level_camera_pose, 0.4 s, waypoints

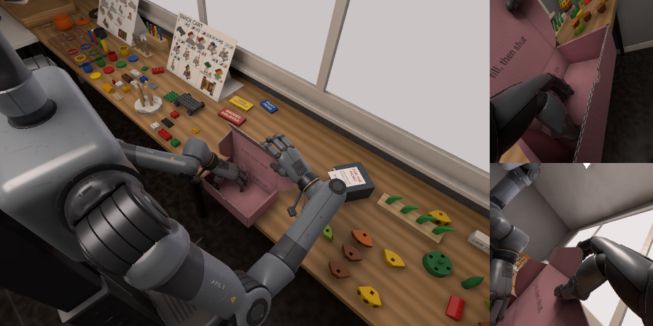R 80 674 562, -46 48 75, -36 -87 34, 66, tips 23 7 124, 28 90 124, 6 89 124, -16 89 121. L -61 892 585, 1 100 1, -100 1 1, 76, tips 16 -1 124, 28 -93 125, 6 -94 124, -17 -93 121. Base. Camera 1710, 0 79 62, 100 0 0
R520668391454548575464413534066t500500500i500500500m500500500r500500500 L485723396501600501400501501076t500500500i500500500m500500500r500500500 B500500500

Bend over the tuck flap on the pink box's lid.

R518674386484545588446422530067t488496499i500496500 L484725396500600500400500501077t500499499m500496501
